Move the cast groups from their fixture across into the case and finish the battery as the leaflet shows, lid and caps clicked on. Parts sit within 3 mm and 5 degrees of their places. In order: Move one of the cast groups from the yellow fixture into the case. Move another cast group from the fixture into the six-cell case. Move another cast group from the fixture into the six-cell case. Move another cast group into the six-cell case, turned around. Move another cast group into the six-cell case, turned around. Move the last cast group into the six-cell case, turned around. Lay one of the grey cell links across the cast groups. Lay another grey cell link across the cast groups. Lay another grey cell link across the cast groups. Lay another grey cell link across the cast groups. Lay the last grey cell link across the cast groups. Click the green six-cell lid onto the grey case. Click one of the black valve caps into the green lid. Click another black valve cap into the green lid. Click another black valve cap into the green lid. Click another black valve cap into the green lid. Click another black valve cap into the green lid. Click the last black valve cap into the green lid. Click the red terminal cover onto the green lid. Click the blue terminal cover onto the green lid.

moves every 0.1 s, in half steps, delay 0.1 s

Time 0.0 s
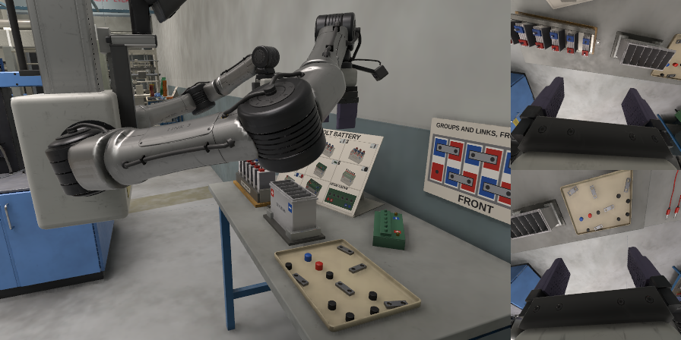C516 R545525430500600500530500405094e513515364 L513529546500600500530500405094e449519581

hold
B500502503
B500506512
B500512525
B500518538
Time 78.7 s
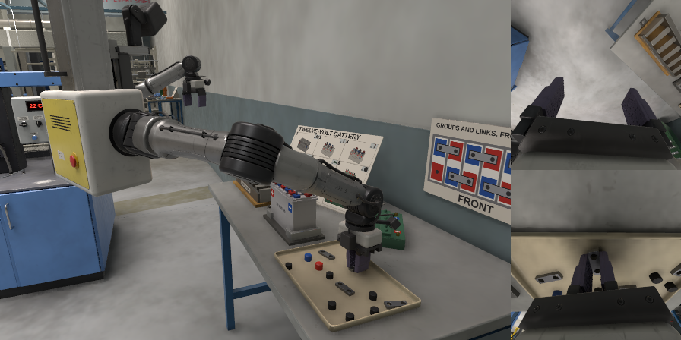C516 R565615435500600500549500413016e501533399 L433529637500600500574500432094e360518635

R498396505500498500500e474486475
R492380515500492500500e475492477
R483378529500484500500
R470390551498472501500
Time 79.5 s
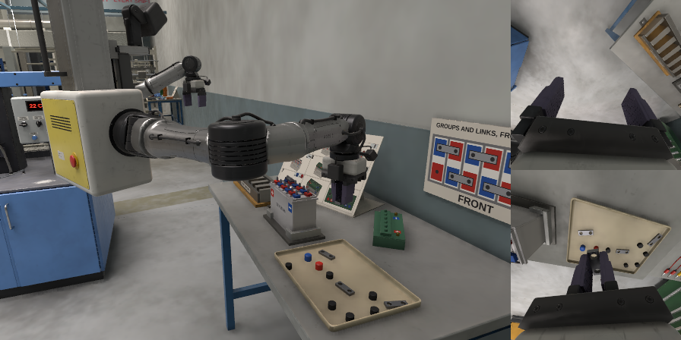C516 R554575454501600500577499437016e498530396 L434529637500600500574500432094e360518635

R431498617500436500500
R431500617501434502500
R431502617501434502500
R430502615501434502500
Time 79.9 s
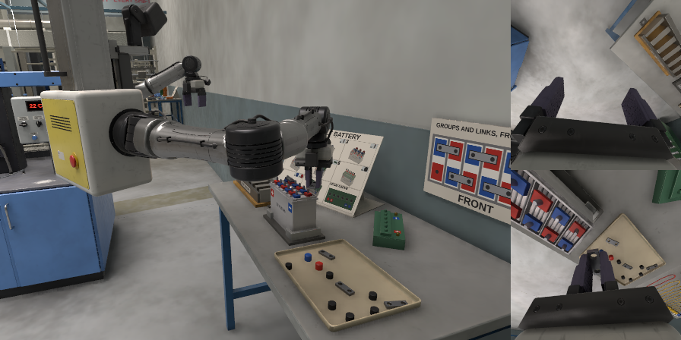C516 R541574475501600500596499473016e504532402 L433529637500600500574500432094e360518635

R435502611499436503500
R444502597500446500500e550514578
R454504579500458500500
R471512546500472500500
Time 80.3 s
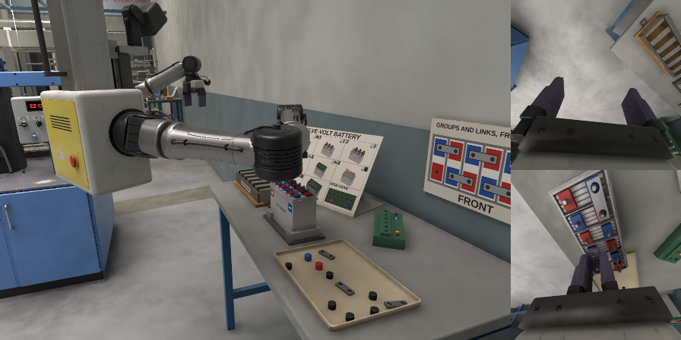C516 R527574498500600499598500519016e516536418 L433529637500600500574500432094e360518635

R486522521501486502500
R495518507
hold
hold
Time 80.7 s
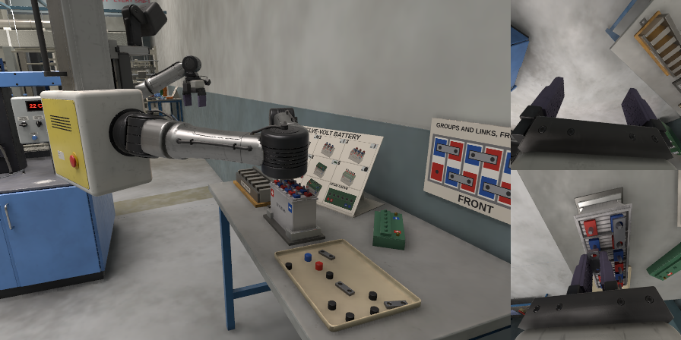C516 R523578505500600500595500532016e518538424 L433530637500600500574500432094e360518635

hold
hold
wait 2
R502504499500498500500
R503510496
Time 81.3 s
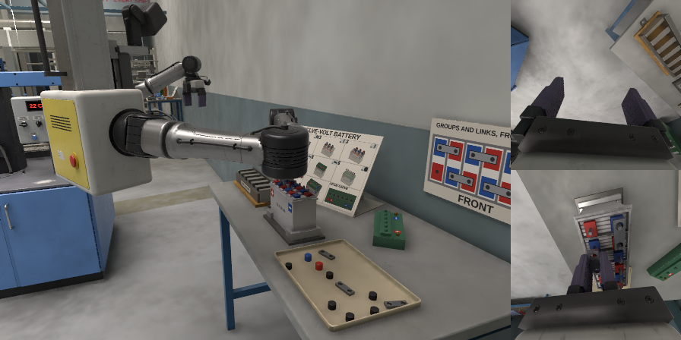C516 R523578505500600500595500532016e518538424 L433529637500600500574500432094e360518635

R501516497
R500518500
R501518502
R500518500
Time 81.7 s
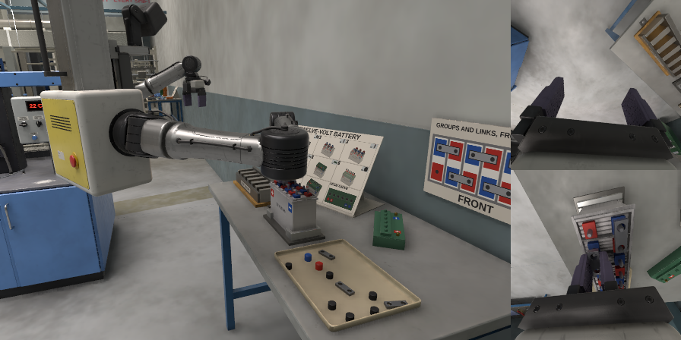C516 R523581505500600500594500533016e518538423 L433529637500600500574500432094e360518635

hold
R500502500
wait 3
R500502500500500500515
R500502500500500500508
hold
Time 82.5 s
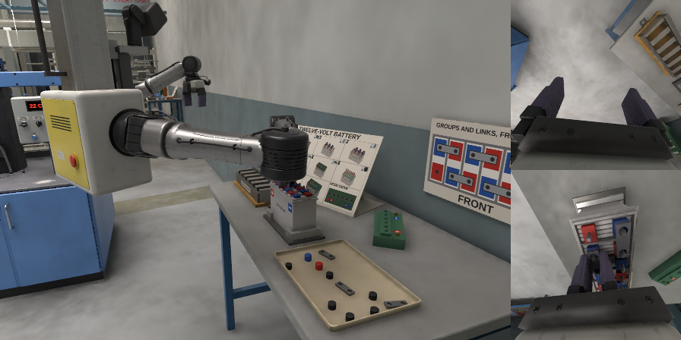C516 R523583505500600500594500533016e518539423 L434529637500600500574500432094e360518635

hold
hold
hold
R500492500
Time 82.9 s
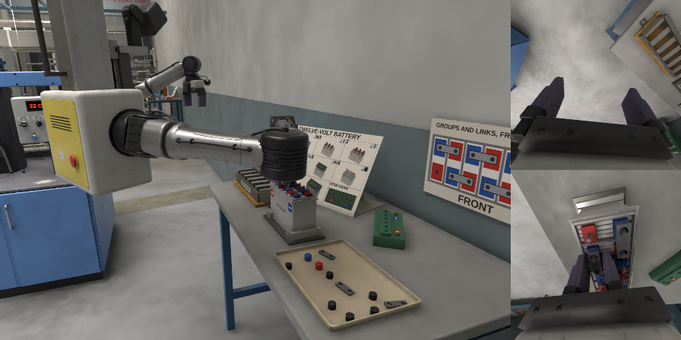C516 R523583505500600500594500533024e518539423 L433529637500600500574500432094e360518635

R500476500
R504464494500498500500
R511460481
R521468456500494500504
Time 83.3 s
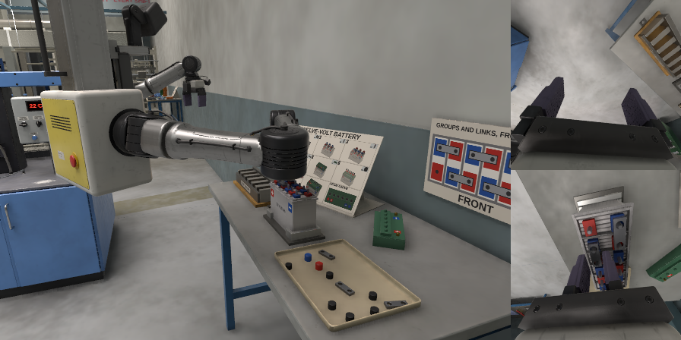C516 R524578504500600500594500534024e518538423 L433529637500600500574500432094e360518635

R535484427500488500500
R544498404500486500500
R549500393500486500500
R551502392500484500500
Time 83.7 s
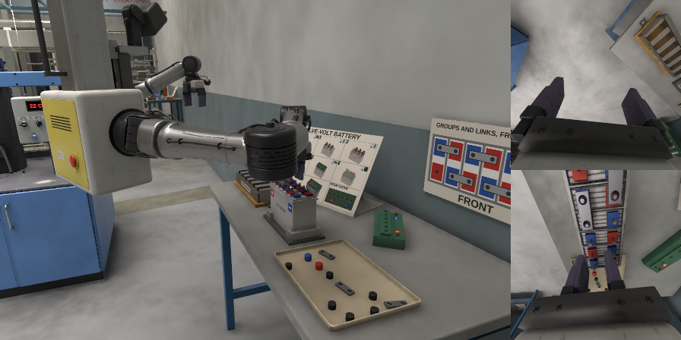C516 R533574484500600500590500543028e508533407 L433530637500600500574500432094e360518635

R553504391500484500500
R549514397499484498500
R546532403497484499500e460490460
R538552419498488501500
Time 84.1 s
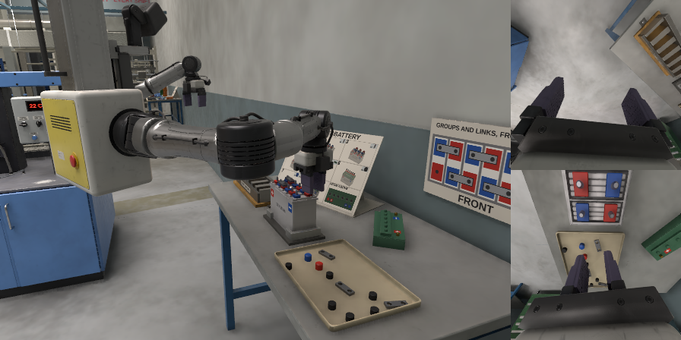C516 R543577464500600500585500552028e499530397 L433529637500600500574500432094e360518635

R529566441500492500500
R518574464499494498500
R510580479
R505584488500498500500
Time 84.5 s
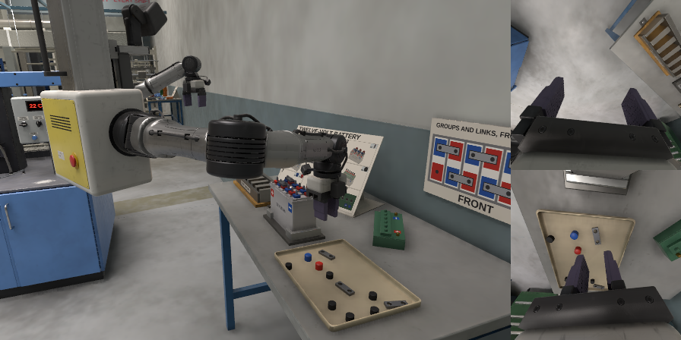C516 R548591453500600499582500557028e495529393 L433529637500600500574500432094e360518635

R502586495
R502572499
R501554502
R500532500
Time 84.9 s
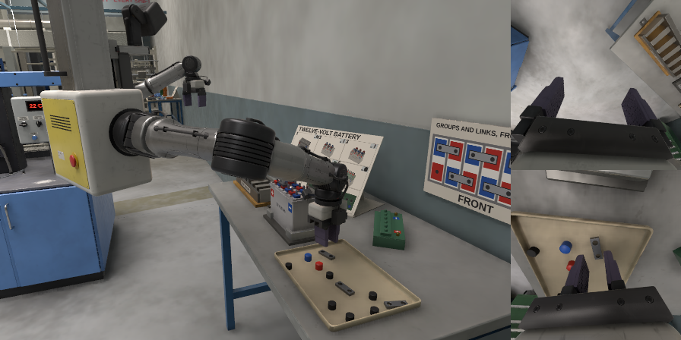C516 R549608452500600500582501558028e498530396 L433529637500600500574500432094e360518635

hold
hold
hold
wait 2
R501512502
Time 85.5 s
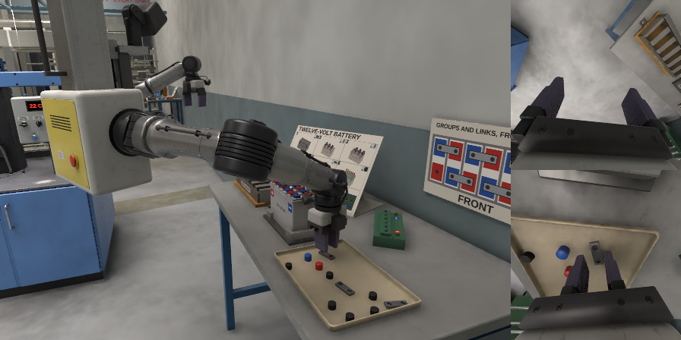C516 R549611452500600500582500557028e499531397 L433529637500600500574500432094e360518635

R503524501
R503530501
R502526499500500500481
R500516500
